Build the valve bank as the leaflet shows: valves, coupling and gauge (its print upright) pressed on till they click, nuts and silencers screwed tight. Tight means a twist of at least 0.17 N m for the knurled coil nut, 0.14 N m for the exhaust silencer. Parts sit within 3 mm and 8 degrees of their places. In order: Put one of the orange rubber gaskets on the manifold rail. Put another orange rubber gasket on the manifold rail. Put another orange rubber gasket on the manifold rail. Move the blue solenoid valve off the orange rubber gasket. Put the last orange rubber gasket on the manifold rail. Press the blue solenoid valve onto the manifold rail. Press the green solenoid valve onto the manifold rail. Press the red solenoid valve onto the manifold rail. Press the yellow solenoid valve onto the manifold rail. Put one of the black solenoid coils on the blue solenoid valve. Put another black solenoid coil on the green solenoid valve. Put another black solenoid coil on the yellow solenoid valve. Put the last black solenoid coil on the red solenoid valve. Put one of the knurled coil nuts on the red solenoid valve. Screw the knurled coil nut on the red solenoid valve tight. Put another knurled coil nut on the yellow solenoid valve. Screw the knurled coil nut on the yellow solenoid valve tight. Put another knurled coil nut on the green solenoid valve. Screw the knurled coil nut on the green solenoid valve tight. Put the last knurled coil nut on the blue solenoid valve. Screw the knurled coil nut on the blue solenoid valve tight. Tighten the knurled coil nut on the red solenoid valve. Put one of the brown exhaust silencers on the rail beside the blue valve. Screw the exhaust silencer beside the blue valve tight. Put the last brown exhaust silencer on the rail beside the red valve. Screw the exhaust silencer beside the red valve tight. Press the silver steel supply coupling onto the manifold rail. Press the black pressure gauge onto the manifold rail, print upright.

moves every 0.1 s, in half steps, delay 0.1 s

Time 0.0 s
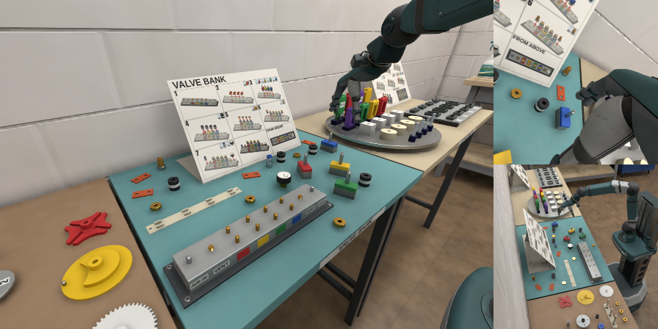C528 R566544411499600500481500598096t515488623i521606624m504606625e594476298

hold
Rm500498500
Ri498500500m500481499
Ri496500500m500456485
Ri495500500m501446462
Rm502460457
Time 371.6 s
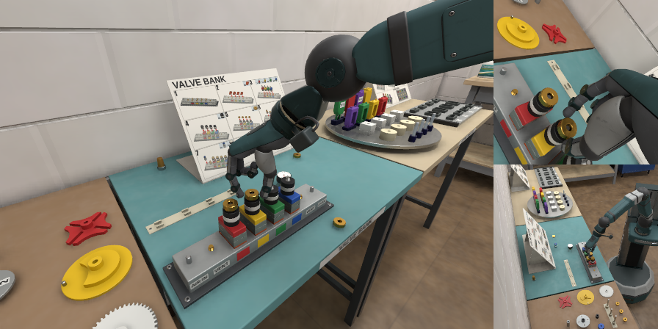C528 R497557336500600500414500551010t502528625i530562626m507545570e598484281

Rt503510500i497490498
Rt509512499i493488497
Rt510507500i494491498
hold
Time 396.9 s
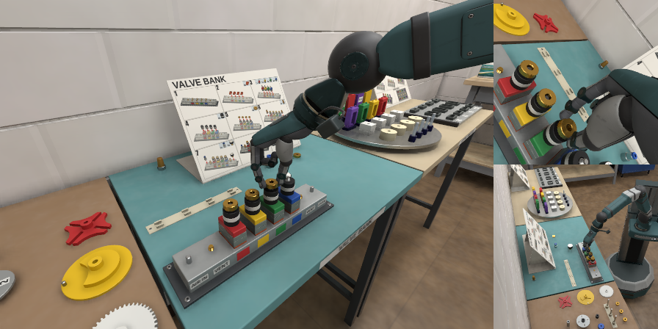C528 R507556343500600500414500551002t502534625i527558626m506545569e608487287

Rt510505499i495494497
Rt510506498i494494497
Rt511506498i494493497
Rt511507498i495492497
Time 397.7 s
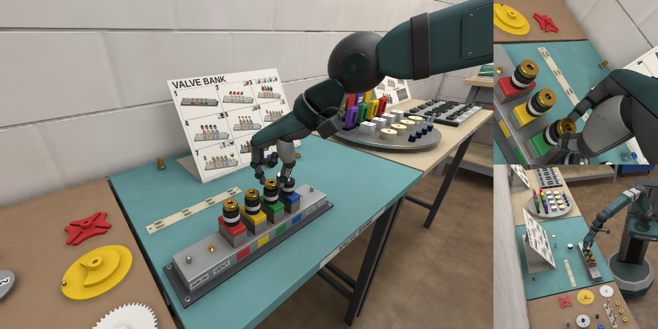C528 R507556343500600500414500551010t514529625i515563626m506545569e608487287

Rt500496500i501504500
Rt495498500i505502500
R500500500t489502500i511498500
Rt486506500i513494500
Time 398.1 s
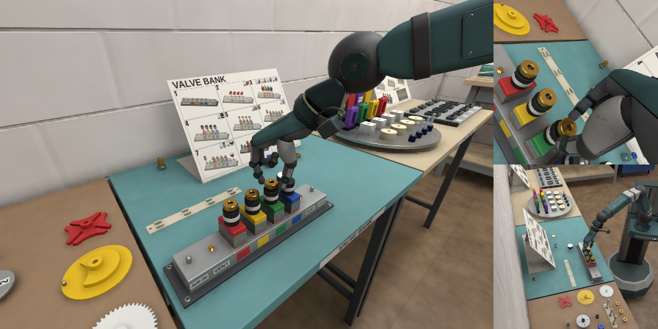C528 R507556343500600500414500551016t513525625i517566626m506545569e608487287

Rt490508499i510493499
Rt497508499i503493499
Rt504509499i497491498
Rt507509500i494490498
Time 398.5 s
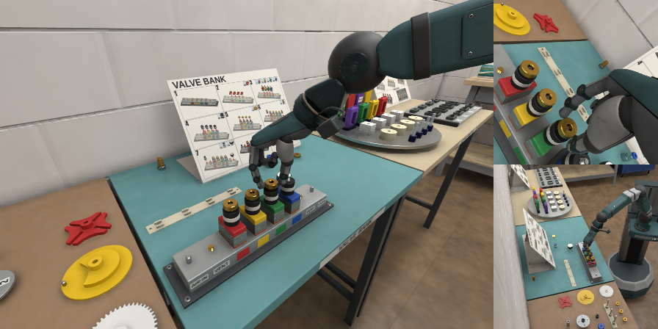C528 R507556343500600500414500551005t500532624i530559625m506545569e608487287

Rt508506500i495493498
Rt508505500
Rt509505500i496494498
Rt509505499i495494498
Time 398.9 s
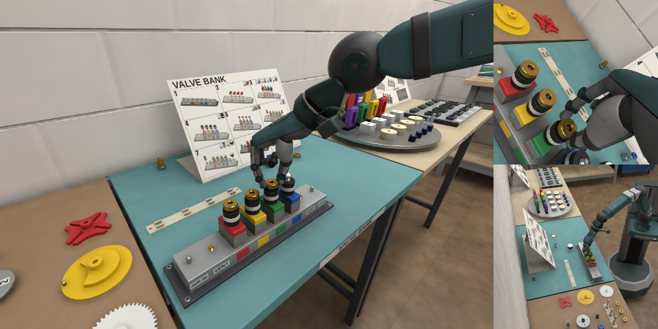C528 R507556343500600500414500551002t503534625i527557626m506545569e608487287

Rt510505498i494494497
Rt510506498i494494497
Rt510507498i494493497
Rt509508498i495492497
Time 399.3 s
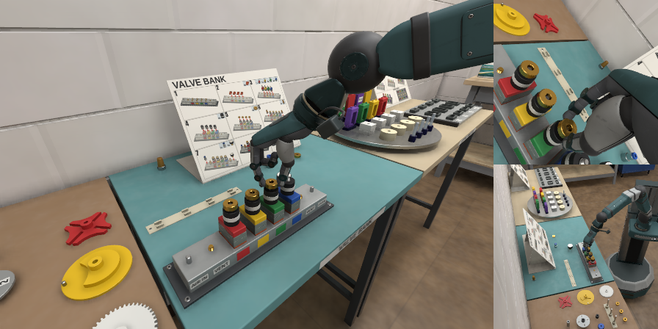C528 R507556343500600500414500551007t508530625i522560626m506545569e608487287

Rt508509497i497492497
Rt504500500i498501500
Rt502497500i499504500
Rt501496500i500504500
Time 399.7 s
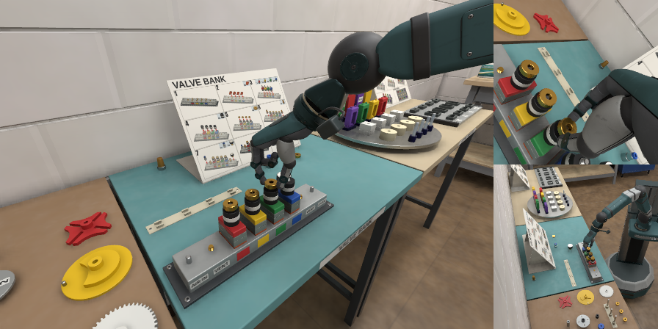C528 R507556343500600500414500551011t514528625i516563626m506545569e608487287

R500500500t498497500i503503500
Rt491500500i508500500
Rt487504500i513496500
Rt487507500i512493500
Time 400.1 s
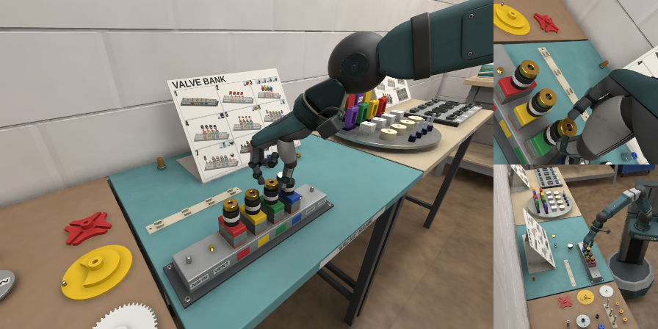C528 R507556343500600500414500551015t509525625i522566626m506545569e608487287

Rt494508499i506493499
Rt502509499i499492498
Rt507510499i495491498
Rt507508499i494491498
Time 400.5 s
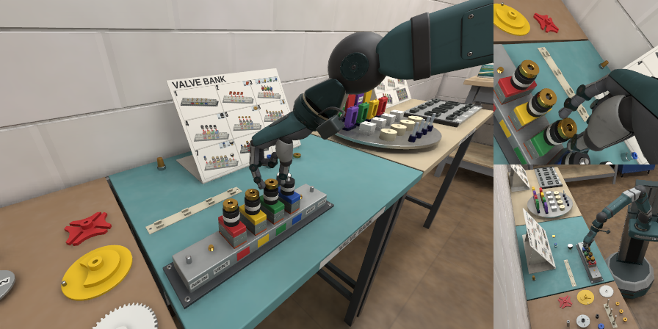C528 R507556343500600500414500551001t502535625i529557625m506545569e608487287

Rt507505500i495494499
Rt508504500i496494498
Rt509504499i495494497
Rt510505499i495494497
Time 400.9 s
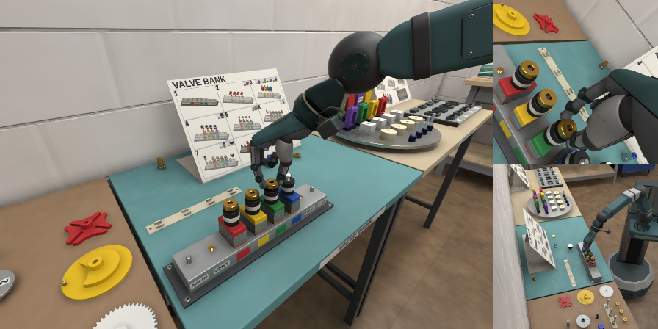C528 R507556343500600500414500551002t503534625i526557626m506545569e608487287

Rt510506498i494494497
Rt511507498i495494497
Rt511508498i495493497
hold
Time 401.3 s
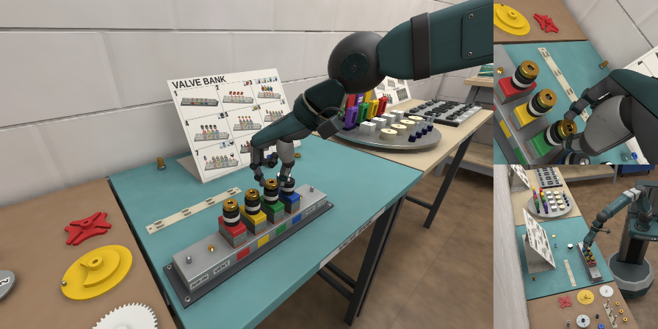C528 R507556343500600500414500551009t509530625i520561626m506545569e608487287

Rt508509498i498491498
Rt503498499i498502500
Rt502496500i499505500
Rt499496500i501504500
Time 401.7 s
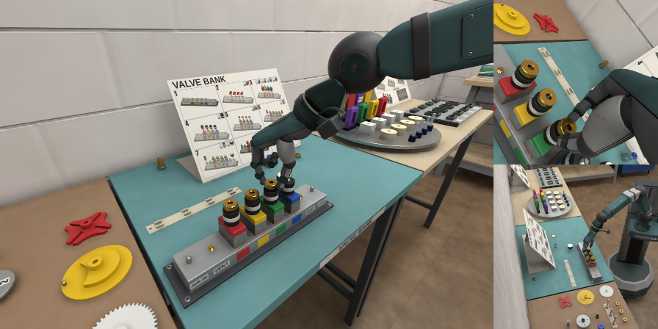C528 R507556343500600500414500551012t515527625i516563626m506545569e608487287

Rt494499500i506502500
Rt488503500i511497500
Rt486506500i513494500
Rt491507500i509493500
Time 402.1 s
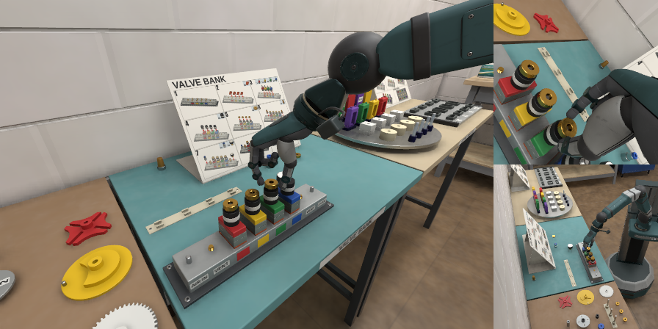C528 R507556343500600500414500551015t509525625i522566626m506545569e608487287

Rt499508499i502492499
Rt505510499i496491498
Rt508510499i494490497
Rt508506500i495493498
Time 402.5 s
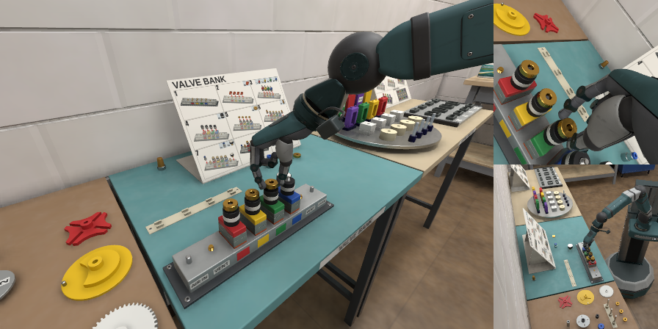C528 R507556343500600500414500551002t502534625i529557625m506545569e608487287

Rt508505500
Rt508505499i495494497
Rt509505498i494494497
Rt510505498i494494497
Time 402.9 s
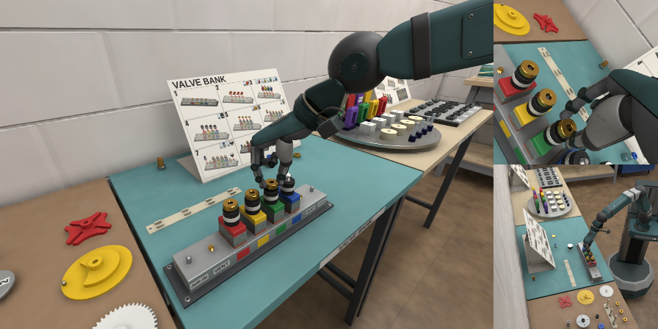C528 R507556343500600500414500551003t503533625i527558626m506545569e608487287

Rt511506498i494494497
R502500500t511508498i495493497
Rt510509498i495492497
hold
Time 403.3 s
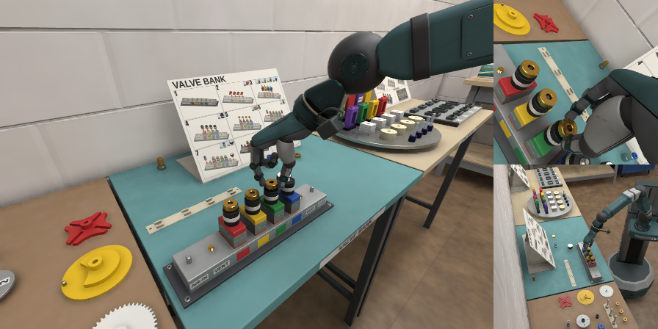C528 R507556343500600500414500551009t509529625i519561626m506545569e608487287

R500500500t504499500i498500500
Rt502496500i500503500
Ri501504500
Rt496498500i504502500
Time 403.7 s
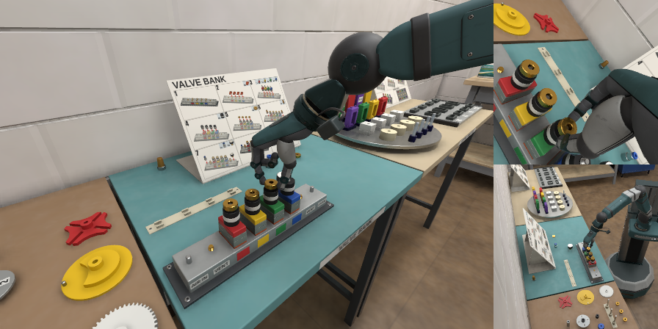C528 R507556343500600500414500551013t514527625i515564626m506545569e608487287

Rt490501500i509499500
Rt487505500i513495500
Rt488507500i511493500
Rt495508499i505493499
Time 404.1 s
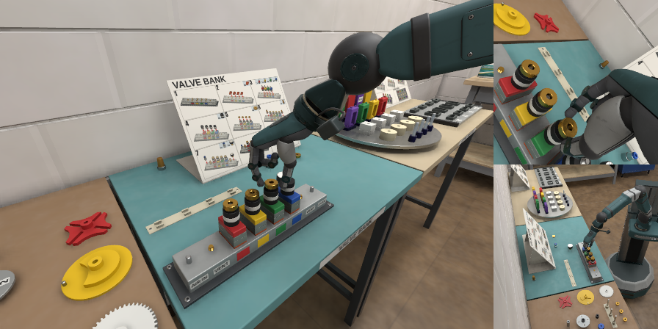C528 R507557343500600500414500551014t505526625i525564626m506545569e608487287

Rt503509499i498492498
Rt508510499i494490498
Rt509506500
Ri495493498
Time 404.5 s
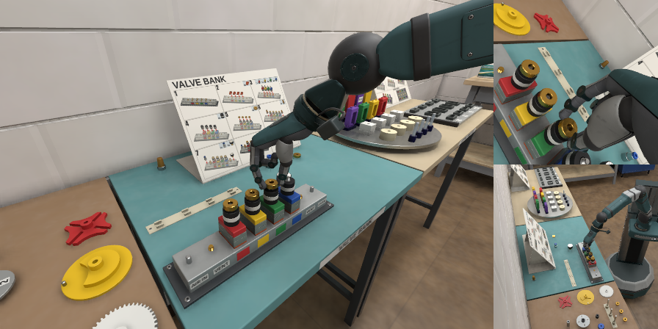C528 R507557343500600500414500551002t501534625i529557625m506545569e608487287

Rt508505499
Rt509505499i495494497
Rt510505499i494494497
Rt511506499i494494497
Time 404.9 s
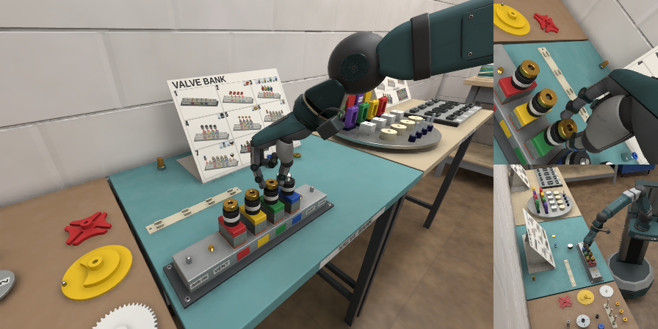C528 R507556343500600500414500551005t504532625i525559626m506545569e608487287

Rt511507498i494493497
Rt511508498i495492497
Rt509509497
Rt504500500i498500500
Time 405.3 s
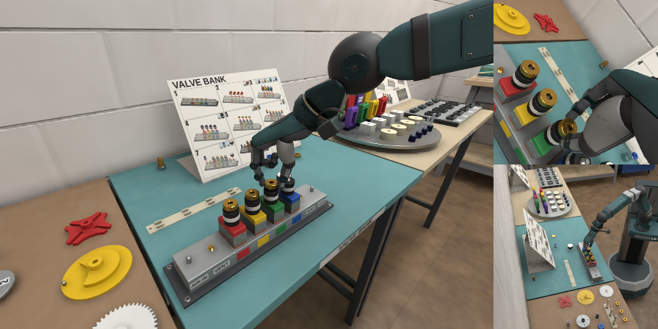C528 R507557343500600500414500551010t513529625i517563626m506545569e608487287

Rt502497500i499502500
Rt501495500i499504500
Rt498497499i502503499
Rt492499499i507500499
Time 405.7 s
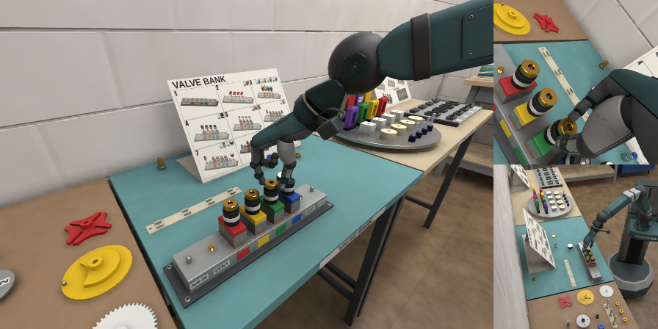C528 R507557343500600500414500551014t515526625i516565626m506545569e608487287

Rt487504500i512496500
Rt487507500i512494500
Rt492508500i507493500
Rt500508500i501492499
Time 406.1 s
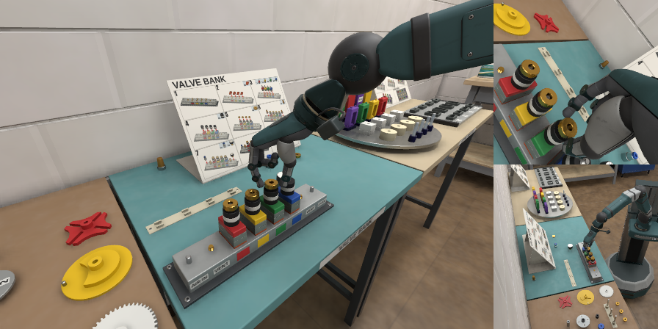C528 R507556343500600500414500551011t502528625i528563626m506545569e608487287

Rt506509499i496491498
Rt508509499i494491497
Rt508505500i495494498
hold
